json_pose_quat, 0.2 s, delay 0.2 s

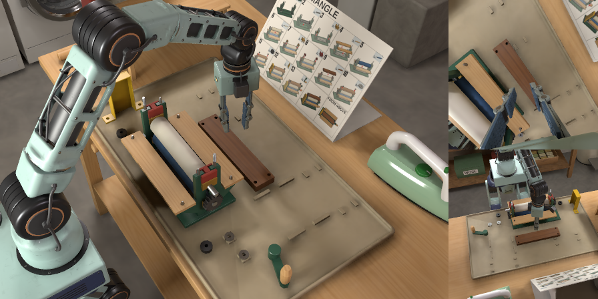R 549 73 144, 0 0 -100, 94 -34 0, 38. Base. Camera -9 -695 1112, 37 55 -75, 83 -56 0
{"arm": {"position": [0.549, 0.073, 0.144], "rotation": [0.001, 0.820, 0.573, 0.000], "gripper": 0.038}, "base": [0.000, 0.000, 0.000]}

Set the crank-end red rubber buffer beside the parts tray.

{"arm": {"position": [0.515, 0.049, 0.206], "rotation": [-0.001, 0.897, 0.442, 0.001]}}
